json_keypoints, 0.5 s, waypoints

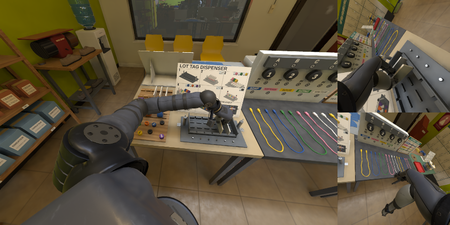R 532 -256 365, 0 0 -100, 100 0 0, 96, tips 15 -12 123, 21 106 124, 4 106 125, -13 107 122, -28 104 102. L 589 148 58, 28 13 -95, -58 81 -6, 0, tips 14 -40 124, 21 -54 125, 6 -54 125, -10 -41 59, -20 -38 54. Base. Head 46 45. Camera 107 58 541, 49 50 -71, 72 -70 0
{"right": {"points": [532.5, -256.4, 484.7, 474.3, -256.2, 364.7, 590.3, -256.3, 364.6], "thumb": [15.0, -12.0, 123.1], "index": [21.1, 105.6, 124.2], "middle": [3.9, 106.3, 125.3], "ring": [-12.5, 106.7, 121.6], "little": [-28.1, 104.4, 102.2]}, "left": {"points": [555.6, 131.7, 171.8, 583.6, 155.8, 57.2, 595.2, 139.5, 58.3], "thumb": [14.4, -39.6, 123.9], "index": [21.1, -54.5, 125.3], "middle": [5.5, -53.6, 125.2], "ring": [-9.8, -40.6, 58.6], "little": [-20.3, -38.3, 54.1]}, "base": [0.0, 0.0, 0.000], "head": [0.802, 0.794]}

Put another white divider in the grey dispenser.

{"right": {"points": [532.3, -256.3, 484.8, 474.2, -256.2, 364.8, 590.2, -256.3, 364.7]}, "left": {"points": [555.2, 132.0, 158.4, 583.5, 156.3, 43.9, 595.0, 140.0, 45.0], "thumb": [20.2, -75.5, 103.7], "index": [18.9, -35.0, 116.2], "middle": [4.8, -34.8, 114.1], "ring": [-10.2, -41.2, 58.4], "little": [-19.5, -38.2, 54.4]}, "head": [0.799, 0.794]}
